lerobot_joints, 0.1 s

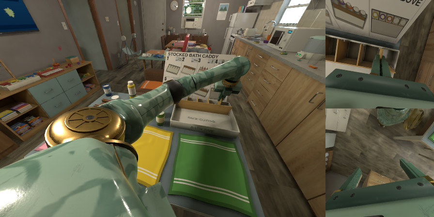R joints 141 62 -101 117 -109 129 -170, 400 -286 238, 0 0 -100, 0 100 0, 110. L joints 86 35 -53 59 88 -120 -79, 676 400 84, 22 23 -95, 74 -67 1, 3. Torso joints 257. Base. Head 62 38. Camera 141 76 434, 37 70 -61, 88 -47 0
{"right_j1.pos": 141.0, "right_j2.pos": 62.0, "right_j3.pos": -101.3, "right_j4.pos": 117.3, "right_j5.pos": -108.7, "right_j6.pos": 128.9, "right_j7.pos": -169.8, "right_grip.pos": 100, "left_j1.pos": 85.9, "left_j2.pos": 35.4, "left_j3.pos": -52.8, "left_j4.pos": 59.3, "left_j5.pos": 88.2, "left_j6.pos": -120.2, "left_j7.pos": -78.8, "left_grip.pos": 3, "t1.pos": 256.5, "forward.pos": 0.0, "left.pos": 0.0, "turn_left.pos": 0.0, "pan.pos": 62.1, "tilt.pos": 37.9}

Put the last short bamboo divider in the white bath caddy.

{"right_j1.pos": 141.0, "right_j2.pos": 62.0, "right_j3.pos": -101.3, "right_j4.pos": 117.3, "right_j5.pos": -108.7, "right_j6.pos": 128.9, "right_j7.pos": -169.8, "right_grip.pos": 100, "left_j1.pos": 85.5, "left_j2.pos": 35.5, "left_j3.pos": -52.8, "left_j4.pos": 59.5, "left_j5.pos": 87.9, "left_j6.pos": -119.7, "left_j7.pos": -79.0, "left_grip.pos": 0, "t1.pos": 256.5, "forward.pos": 0.1, "left.pos": -0.1, "turn_left.pos": 0.0, "pan.pos": 62.0, "tilt.pos": 37.9}
